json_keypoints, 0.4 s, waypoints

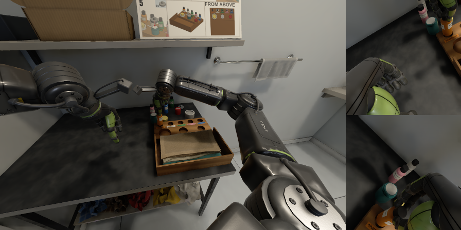R 544 -259 114, 2 -1 -100, 97 -25 2, 12, tips 15 32 124, 25 59 126, 6 60 125, -10 42 56, -22 42 51. L 439 -46 160, -16 -6 -99, -96 25 14, 46, tips 15 -16 124, 21 -77 125, 4 -78 125, -13 -78 122, -28 -80 109. Base. Head -33 35. Camera 95 -50 444, 68 -45 -58, -55 -84 0
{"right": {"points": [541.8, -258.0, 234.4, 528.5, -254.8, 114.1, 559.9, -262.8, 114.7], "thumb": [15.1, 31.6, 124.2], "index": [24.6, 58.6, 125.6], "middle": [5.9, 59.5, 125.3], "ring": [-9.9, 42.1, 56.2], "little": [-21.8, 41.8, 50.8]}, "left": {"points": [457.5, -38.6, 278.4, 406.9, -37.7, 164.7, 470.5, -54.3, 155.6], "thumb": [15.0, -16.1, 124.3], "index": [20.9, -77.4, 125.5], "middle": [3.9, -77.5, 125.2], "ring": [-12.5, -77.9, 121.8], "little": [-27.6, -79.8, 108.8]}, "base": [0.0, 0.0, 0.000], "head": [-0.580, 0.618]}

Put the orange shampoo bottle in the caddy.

{"right": {"points": [540.1, -257.2, 232.4, 533.1, -254.6, 112.2, 552.5, -259.5, 112.6], "thumb": [17.1, 48.2, 118.7], "index": [21.8, 49.6, 121.7], "middle": [5.3, 51.0, 121.3], "ring": [-10.4, 41.5, 56.8], "little": [-21.2, 41.0, 51.4]}, "left": {"points": [457.6, -38.7, 278.4, 407.1, -37.7, 164.6, 470.6, -54.4, 155.6], "thumb": [15.1, -15.9, 124.4], "index": [20.8, -78.1, 124.9], "middle": [4.0, -77.9, 125.3], "ring": [-12.8, -77.5, 121.9], "little": [-27.8, -79.3, 109.0]}, "head": [-0.578, 0.618]}
